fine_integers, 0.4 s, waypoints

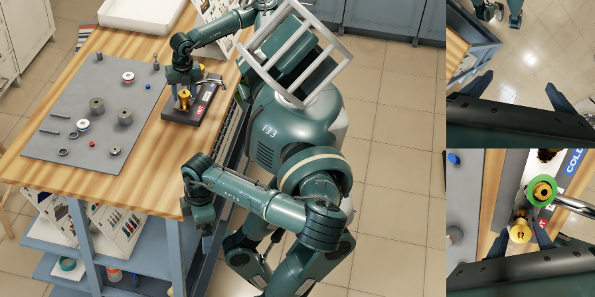R 243 -458 82, 0 0 -100, -100 0 0, 51. L 343 237 257, 0 0 -100, 0 100 0, 110. Base. Camera 529 1164 1485, -18 -68 -71, -97 25 0
24311,-45751,8233,-22252,22156,-73,5084,34323,23664,25687,-29,31406,-6,11000,0,0,0

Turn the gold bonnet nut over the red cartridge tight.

24312,-45777,8206,-29693,10171,-15,5083,34319,23654,25685,-29,31407,-4,11000,6,-2,4
